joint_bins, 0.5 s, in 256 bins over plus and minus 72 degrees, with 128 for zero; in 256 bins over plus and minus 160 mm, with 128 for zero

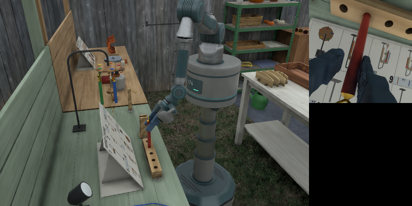R joints -27 60 109 62 -32 -16, 603 167 965, 58 -23 -78, 37 93 0, 28. Torso joints 426. Base. Camera 1190 1118 1676, -49 -75 -45, -83 56 -2

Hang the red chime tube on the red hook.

128 128 128 128 128 128 36 128 128 128 128
